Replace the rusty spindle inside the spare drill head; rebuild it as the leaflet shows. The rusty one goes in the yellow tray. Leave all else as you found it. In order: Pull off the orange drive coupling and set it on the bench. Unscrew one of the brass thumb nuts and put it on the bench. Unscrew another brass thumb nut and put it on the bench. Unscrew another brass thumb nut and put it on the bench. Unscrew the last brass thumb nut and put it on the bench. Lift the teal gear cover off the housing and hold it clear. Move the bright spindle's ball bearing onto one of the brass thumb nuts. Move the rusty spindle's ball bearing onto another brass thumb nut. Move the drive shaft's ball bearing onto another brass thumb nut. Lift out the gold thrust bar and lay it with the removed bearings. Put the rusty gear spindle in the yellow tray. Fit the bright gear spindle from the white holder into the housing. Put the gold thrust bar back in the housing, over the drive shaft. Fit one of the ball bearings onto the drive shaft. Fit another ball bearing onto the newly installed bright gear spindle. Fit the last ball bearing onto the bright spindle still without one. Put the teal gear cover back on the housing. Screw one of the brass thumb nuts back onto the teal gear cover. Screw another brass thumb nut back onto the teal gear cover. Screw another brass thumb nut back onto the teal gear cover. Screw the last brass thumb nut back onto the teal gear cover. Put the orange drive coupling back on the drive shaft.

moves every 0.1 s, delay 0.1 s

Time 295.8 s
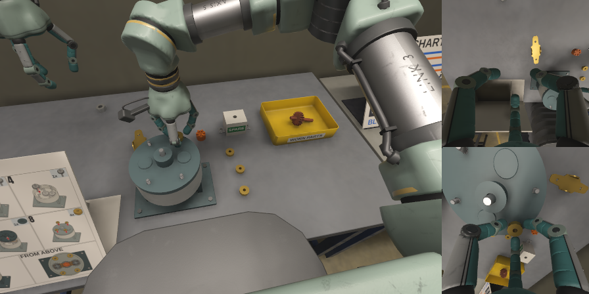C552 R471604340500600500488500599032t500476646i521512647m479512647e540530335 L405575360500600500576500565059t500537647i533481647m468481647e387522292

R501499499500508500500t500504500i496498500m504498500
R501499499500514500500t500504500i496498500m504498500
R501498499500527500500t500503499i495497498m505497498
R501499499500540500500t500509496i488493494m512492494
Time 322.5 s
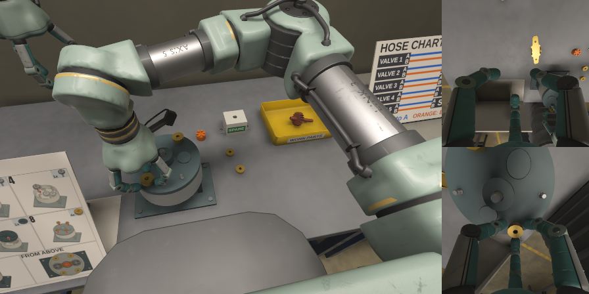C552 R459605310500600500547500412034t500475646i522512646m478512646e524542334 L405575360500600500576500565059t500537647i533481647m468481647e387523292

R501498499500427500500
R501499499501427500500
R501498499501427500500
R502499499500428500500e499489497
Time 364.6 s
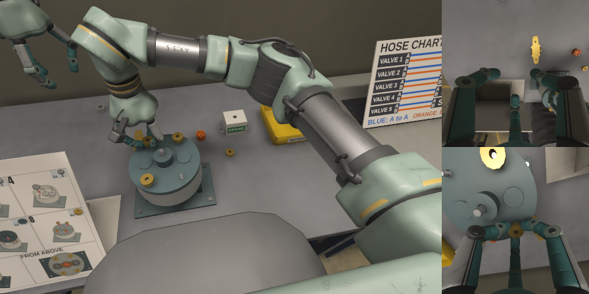C552 R454605336500600500416500555021t500482646i516508646m484509646e523560335 L405575360500600500576500565059t500537647i533481647m468481647e387523291

R500497499501496500500t500509496i488495494m511494495
R500497499501492500500t500501500i499500500m501500500
R500497499501482500500t500499500i501501500m499501500
R500498499500471500500t500498500i502501500m498501500
R501498500500455500500t500497499i503502499m498502499
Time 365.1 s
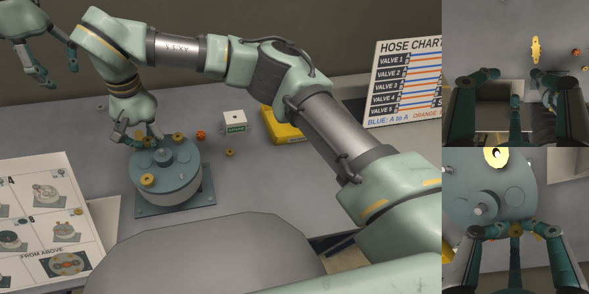C552 R453605336500600500411500546025t500480647i517509646m481510647e523558335 L405575360500600500576500565059t500537647i533481647m468481647e387523292

R501498500500442500500i503501500
R502498500500434500500
R502499499500430500500t500498500i502501500m499501500
R502499499500429500500t500498501i501502501m499501501
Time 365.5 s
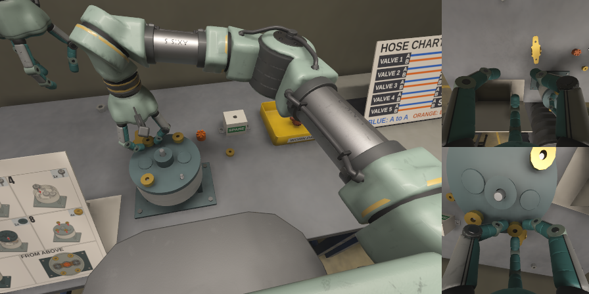C552 R454605337500600500401500485030t500477646i520511646m480511646e524553335 L405575360500600500576500565059t500537647i533481647m468481647e387523292

R501499499500429500500t500498501i501502501m499501501
R501498499500429500500e500488499
R501498499500429500500
R501498498500428500500
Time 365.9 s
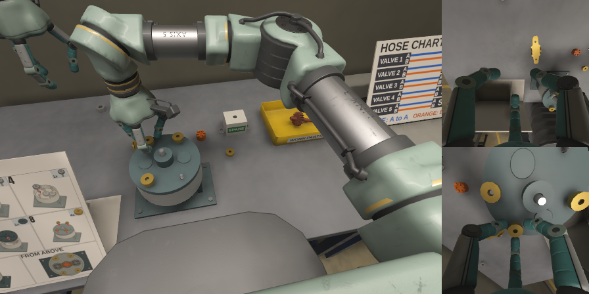C552 R453605337500600500441500420034t500475647i522513647m478512647e524548335 L405575360500600500576500565059t500537647i533481647m468481647e387523292

R501498499500428500500
R502498499500428500500
R502499499500429500500
R501498499500429501500
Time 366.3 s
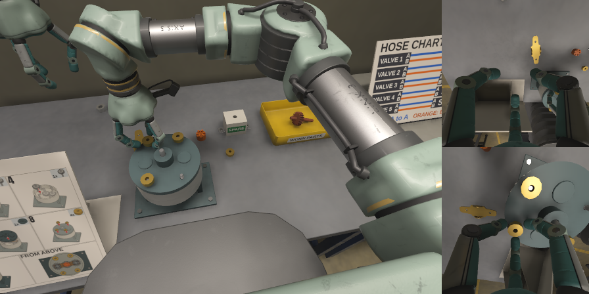C552 R453605337500600500516500401034t500475647i521513647m478512647e524543334 L405575360500600500576500565059t500537647i533481647m468481647e387523292

R501499499500429501500
R501498499501428501500
R502498499501428500500
R502498499501429500500e497493498
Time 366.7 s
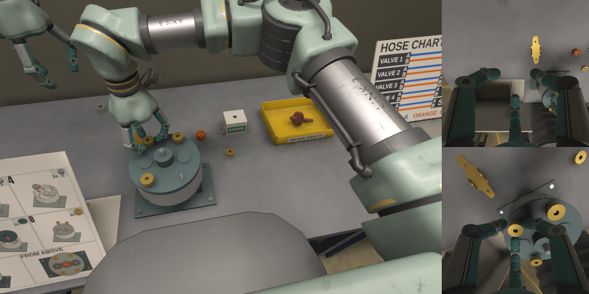C552 R453605336500600500581500442034t500475647i521513647m478512647e524539334 L405575360500600500576500565059t500537647i533481647m468481647e387523292

R501498499500429500500
R501499499500429500500
R501498499500428500500
R501498499500428500500
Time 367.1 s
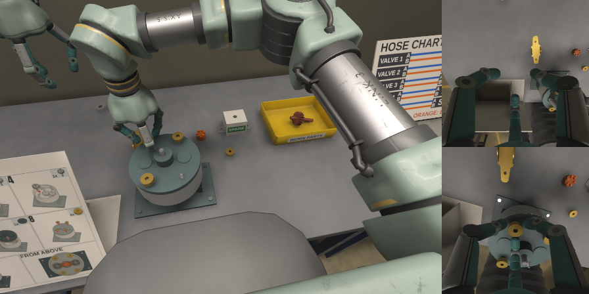C552 R453604336500600500599500516034t500475647i521513647m478512647e524536333 L405575360500600500576500565059t500537647i533481647m468481647e387523292

R502499499500428500500
R502499499500429500500
R502499499501429500500
R501499499500429500500
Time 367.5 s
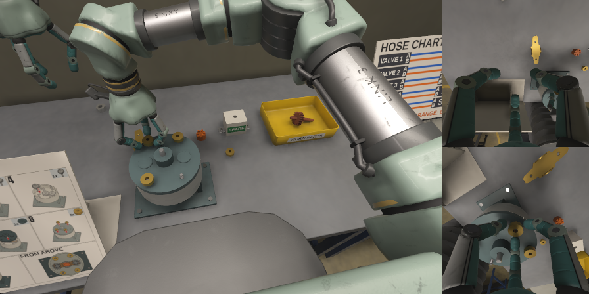C552 R454604337500600500557500582034t500475647i521513647m478512647e523533332 L405575360500600500576500565059t500537647i533481647m468481647e387523292

R501498499500432500500
R501498499500450500500
hold
hold
